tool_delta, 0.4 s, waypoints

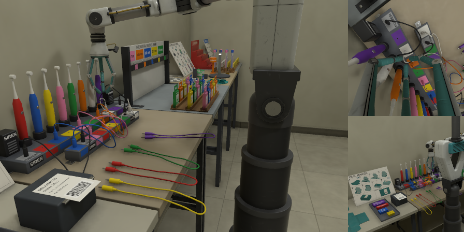R -309 254 1142, 0 100 0, 23 0 -97, 21, tips 0 -17 199, 15 9 199, -15 8 200. Base. Camera 391, 0 31 95, 100 1 0

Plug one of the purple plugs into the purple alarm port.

R528538458502497475501t500500500i501500500m500500500 B500500500
